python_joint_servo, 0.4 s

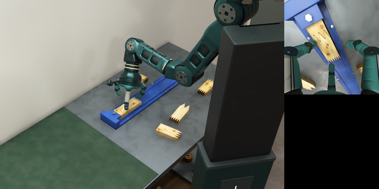R joints -38 18 78 33 -110 62, 358 279 58, 12 5 -99, 95 -31 10, 84, tips 0 -50 153, 43 25 153, -44 25 152. Torso joints 835. Base. Camera -943 503 1193, 75 -16 -64, -19 -98 3
arm.servo_j([-0.656, 0.310, 1.362, 0.570, -1.924, 1.074])
arm.gripper.move(0.084)
arm.move_thumb(0.000, -0.050, 0.153)
arm.move_index(0.043, 0.025, 0.153)
arm.move_middle(-0.044, 0.025, 0.152)
torso.move(0.835)
base.move(0.000, 0.000, 0.000)

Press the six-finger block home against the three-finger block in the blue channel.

arm.servo_j([-0.724, 0.363, 1.355, 0.272, -1.890, 0.526])
arm.gripper.move(0.083)
arm.move_index(0.044, 0.025, 0.153)
arm.move_middle(-0.043, 0.025, 0.152)
